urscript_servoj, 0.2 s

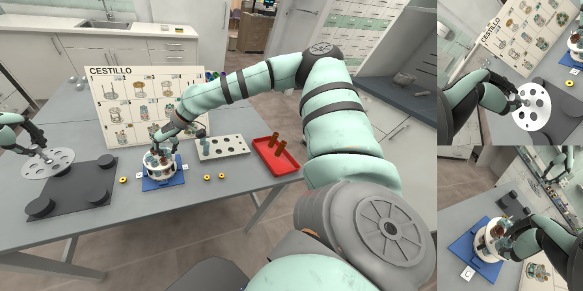R joints 109 72 -109 110 131 -34 -23, 491 -150 102, 2 1 -100, 35 94 1, 19, tips 13 23 104, 20 55 105, 5 54 106. L joints 117 64 -99 100 106 -53 49, 571 119 202, 0 0 -100, -87 50 0, 11, tips 14 -26 104, 21 -50 105, 5 -50 105. Torso joints 220. Base. Camera 142 -52 495, 52 -47 -71, -60 -79 9
servoj([1.9085, 1.2580, -1.9035, 1.9159, 2.2883, -0.5923, -0.3937]) # right
rq_move(195) # right
set_thumb([0.013, 0.023, 0.104]) # right
set_index([0.020, 0.055, 0.105]) # right
set_middle([0.005, 0.054, 0.106]) # right
servoj([2.0385, 1.1130, -1.7274, 1.7507, 1.8479, -0.9305, 0.8633]) # left
rq_move(221) # left
set_thumb([0.014, -0.026, 0.104]) # left
set_index([0.021, -0.050, 0.105]) # left
set_middle([0.005, -0.050, 0.105]) # left
set_torso([0.220])
set_base([0.000, 0.000, 0.0000])

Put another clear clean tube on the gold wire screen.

servoj([1.8972, 1.2547, -1.9042, 1.9143, 2.2791, -0.5823, -0.3983]) # right
rq_move(244) # right
set_thumb([0.013, 0.032, 0.102]) # right
set_index([0.019, 0.049, 0.103]) # right
set_middle([0.006, 0.051, 0.104]) # right
servoj([2.0390, 1.1128, -1.7270, 1.7496, 1.8498, -0.9315, 0.8623]) # left
rq_move(255) # left
set_thumb([0.015, -0.036, 0.101]) # left
set_index([0.019, -0.044, 0.104]) # left
set_middle([0.005, -0.047, 0.104]) # left
